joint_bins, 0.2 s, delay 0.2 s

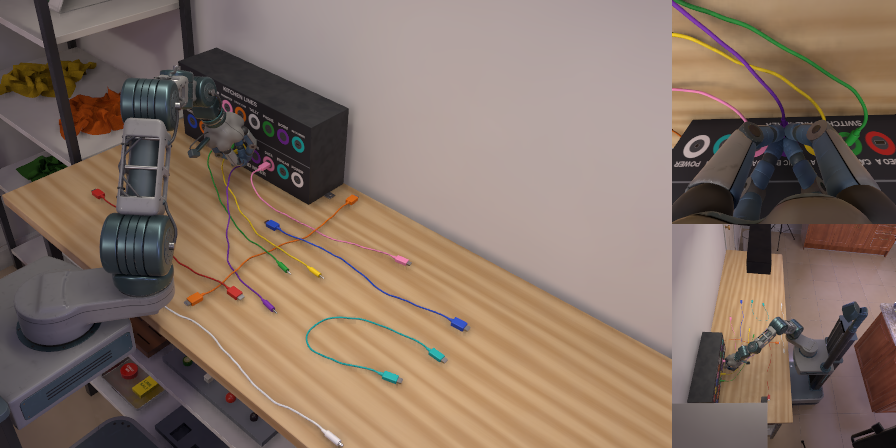R joints 36 -74 38 81 24 37 -21, 691 152 79, 48 -4 -88, 67 66 34, 1, tips 0 -11 159, 14 0 159, 0 9 157, -10 0 157. Torso joints 575. Base. Camera -324 -940 1026, 63 48 -62, 64 -77 5

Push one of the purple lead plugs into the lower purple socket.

122 133 131 122 134 132 132 0 128 128 128 128 128 128 128 128 128 128 128 128 128 128 128 128
